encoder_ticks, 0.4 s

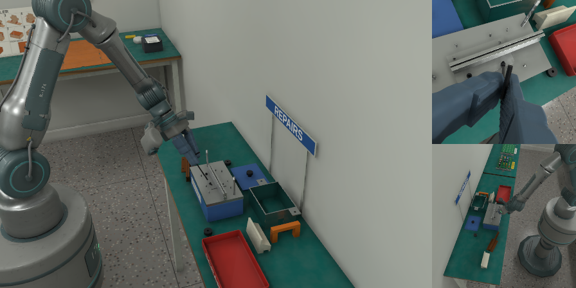R joints -39 26 125 -64 38 -58, 484 188 160, 47 -34 -82, -49 -87 8, 3. Torso joints 195. Base. Camera 438 -901 898, 9 84 -53, 99 -13 -3
1606,2339,3467,1317,2483,1392,3,195,0,0,2048

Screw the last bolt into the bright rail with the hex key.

1619,2331,3462,1353,2469,1348,0,195,0,0,2048
